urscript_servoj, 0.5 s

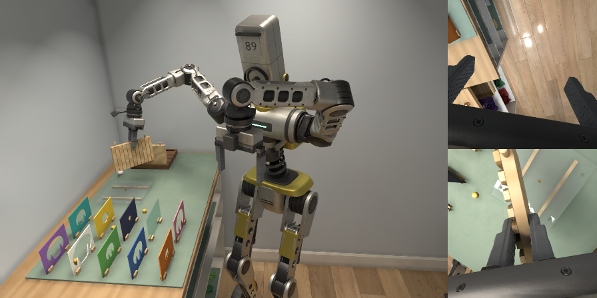R joints 48 123 -58 108 -66 63 3, 280 -548 253, 28 2 -96, -24 -97 -9, 18. L joints 134 26 -121 66 -51 99 -147, 500 195 430, 0 0 -100, 0 100 0, 110. Torso joints 441. Base. Camera 1152 668 860, -71 -57 -41, -61 79 -4
servoj([0.8383, 2.1489, -1.0152, 1.8867, -1.1575, 1.1024, 0.0439]) # right
rq_move(214) # right
servoj([2.3472, 0.4456, -2.1101, 1.1538, -0.8890, 1.7291, -2.5695]) # left
rq_move(0) # left
set_torso([0.441])
set_base([0.000, 0.000, 0.0000])

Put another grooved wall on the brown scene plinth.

servoj([0.9759, 2.3599, -1.2455, 1.7689, -1.0474, 1.1350, -0.1096]) # right
rq_move(254) # right
servoj([2.3481, 0.4457, -2.1100, 1.1542, -0.8893, 1.7293, -2.5692]) # left
